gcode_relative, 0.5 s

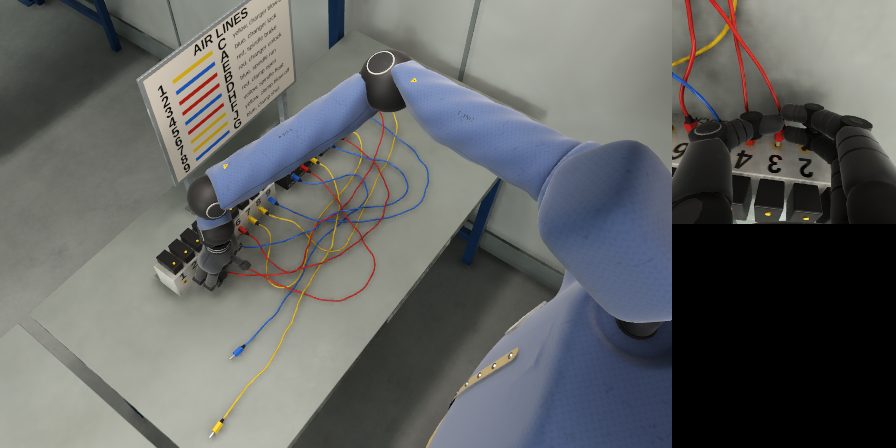R 837 23 887, 20 -2 -98, -12 99 -5, 0, tips 0 -12 158, 15 5 159, -15 10 160. Base. Camera 125 410 2230, 36 -42 -83, -76 -65 0

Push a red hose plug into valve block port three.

G91 G1 X5.7 Y0.1 Z-0.7 A0.0 B0.0 C0.0 S0.1
